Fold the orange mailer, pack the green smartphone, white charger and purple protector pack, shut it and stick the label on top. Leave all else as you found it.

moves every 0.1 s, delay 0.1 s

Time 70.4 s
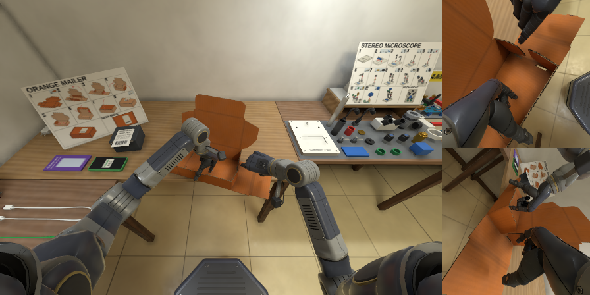C548 R530636342511587547409489541048t515503625i515589626m506543574r490541565l478539560e572631247 L481641341469590468442456432058t516510623i514418629m507456573r491460565l479461559e424609295 E500548

Ri500503500r500500501
R500500500m500500501l500500501
R502500498499500501500e504499500 L501502497
R510499489497500503500e499501492 L500483495
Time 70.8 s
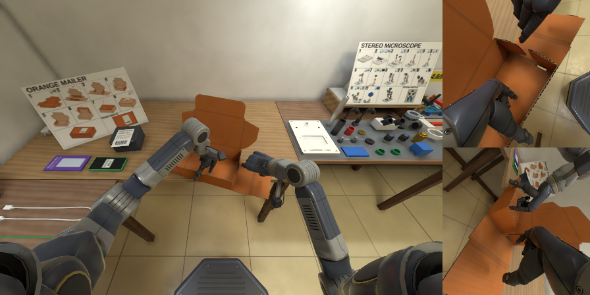C548 R530636342511588547409489541051t515502625i515591626m506544574r490540566l479539560e572631247 L481641341469590468442456432058t516510623i514418629m507456573r491460565l479461559e424609295 E500548

R517497479494500505500e491503484 L496464495499501500500t499495502i501491499
R518496474493501505500e485504482 L485459502503501499500t500480504i501515501m500500498r499499499l500500499
R516498472493501505500e481504484 L473467509507501498500t501464503i502533499m500500497r500500497l500500497
R510500479494501505500e484504489 L473482512506501498500t500503499i500492498m500500502r500500502l500500501
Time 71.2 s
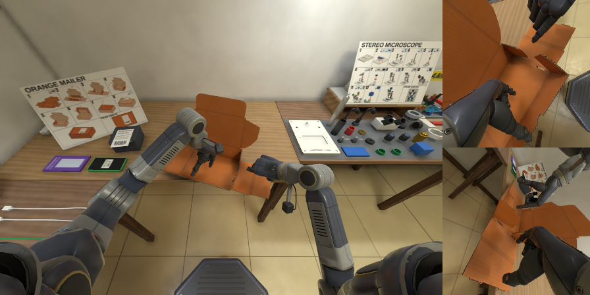C549 R537636332505592540411486543051t515501625i515591626m506544574r490541566l479539560e565633239 L476628341470591471441458431049t515499626i515414628m507456572r490460564l479461558e419605297 E500548

R503501490e493502496 L486494507503501498500t499506497i499488497
R501501497 Lt499511497i499492498
Lt500498498i500504498
Lt500493499i500508499
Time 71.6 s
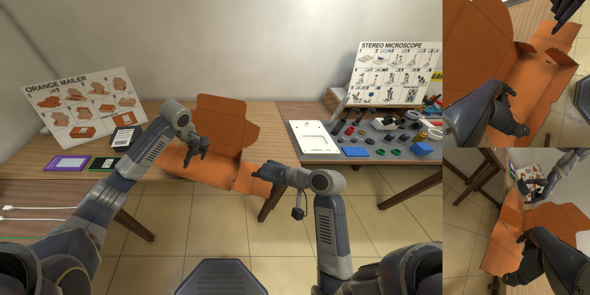C549 R539636328502593536411485544051t515501625i515591626m506544574r490541566l479539560e563633238 L471625344472593475439463430046t515496625i515415626m507456574r490460566l479461559e417604296 E500548

Lt500491500i500504500
Lt500485499i501518498m500500498r500500498l500500499
R500500497 L496499501501500500500t500498500i500501500m499500500r499500500l500501500
R502502489497502503500 L482497509505501498500t501493499i501506499m500500499r500500499
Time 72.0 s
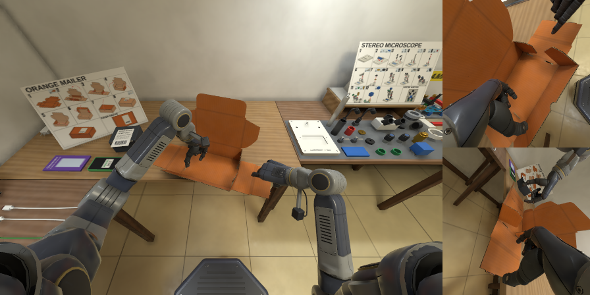C548 R539636328502593536411485544051t515501625i515591626m506544574r490541566l479539560e563633238 L471625344471593475439463430028t515484624i515426625m507456574r490460565l479461559e417604296 E500548

R503503482495503505500 L468495517509501496500t500504500i499492501m500500501r500500501l500500501
R502503479494504505500 L462495520510501496500
R501504478493504505500e452500501 L461496522510501496500
R502505477493504506500e456497501 L460499525511501496500i500498500
